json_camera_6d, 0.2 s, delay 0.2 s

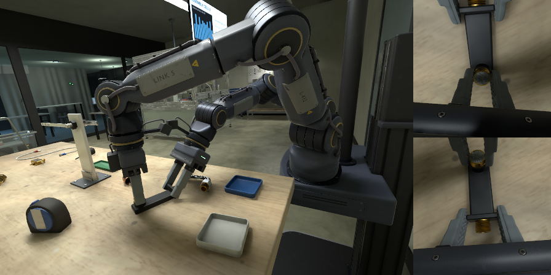R -90 133 495, -46 87 -17, -59 -16 80, 40. L -158 135 444, 8 96 25, 46 19 -87, 23. Camera 267, -8 -96 -26
{"right": {"position": [-0.090, 0.133, 0.495], "rotation": [-0.669, -0.461, -0.583, -0.586, -0.157, 0.795], "gripper": 0.040}, "left": {"position": [-0.158, 0.135, 0.444], "rotation": [0.886, -0.188, 0.424, 0.457, 0.189, -0.869], "gripper": 0.023}}

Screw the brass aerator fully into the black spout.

{"right": {"position": [-0.090, 0.133, 0.495], "rotation": [-0.670, -0.460, -0.583, -0.584, -0.158, 0.796], "gripper": 0.025}, "left": {"position": [-0.158, 0.135, 0.444], "rotation": [0.889, -0.188, 0.417, 0.450, 0.191, -0.872], "gripper": 0.034}}
